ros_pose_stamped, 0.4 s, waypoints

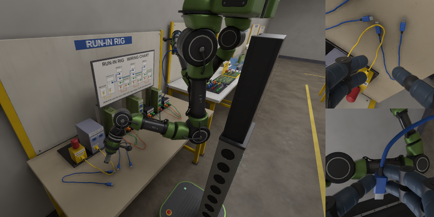R 312 -18 692, -47 82 -34, 17 -29 -94, 8, tips 0 -13 145, 12 13 146, -12 13 147. L 345 450 243, 41 -8 -91, -41 87 -27, 30, tips 0 24 145, 12 -23 146, -12 -23 147. Base. Camera -174 769 843, 50 -71 -50, -80 -59 5
right_pose: {position: {x: 0.3120, y: -0.0182, z: 0.6916}, orientation: {x: -0.790, y: -0.213, z: 0.145, w: 0.556}}
right_gripper: {position: 0.0085}
right_thumb: {thumb_x: 0.0000, thumb_y: -0.0126, thumb_z: 0.1449}
right_index: {index_x: 0.0115, index_y: 0.0129, index_z: 0.1463}
right_middle: {middle_x: -0.0115, middle_y: 0.0131, middle_z: 0.1473}
left_pose: {position: {x: 0.3449, y: 0.4498, z: 0.2429}, orientation: {x: -0.236, y: 0.948, z: -0.093, w: 0.194}}
left_gripper: {position: 0.0298}
left_thumb: {thumb_x: 0.0000, thumb_y: 0.0240, thumb_z: 0.1451}
left_index: {index_x: 0.0115, index_y: -0.0227, index_z: 0.1463}
left_middle: {middle_x: -0.0115, middle_y: -0.0231, middle_z: 0.1466}
base: {forward: 0.0000, left: 0.0000, turn_left: 0.000}

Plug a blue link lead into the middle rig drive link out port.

right_pose: {position: {x: 0.3124, y: -0.0177, z: 0.6909}, orientation: {x: -0.790, y: -0.213, z: 0.145, w: 0.556}}
right_gripper: {position: 0.0000}
right_thumb: {thumb_x: 0.0000, thumb_y: 0.0023, thumb_z: 0.1384}
right_index: {index_x: 0.0115, index_y: 0.0007, index_z: 0.1414}
right_middle: {middle_x: -0.0115, middle_y: -0.0026, middle_z: 0.1404}
left_pose: {position: {x: 0.3449, y: 0.4508, z: 0.2424}, orientation: {x: -0.236, y: 0.948, z: -0.093, w: 0.194}}
left_gripper: {position: 0.0294}
left_thumb: {thumb_x: 0.0000, thumb_y: 0.0233, thumb_z: 0.1451}
left_index: {index_x: 0.0115, index_y: -0.0230, index_z: 0.1463}
left_middle: {middle_x: -0.0115, middle_y: -0.0225, middle_z: 0.1465}
base: {forward: 0.0001, left: -0.0002, turn_left: 0.000}
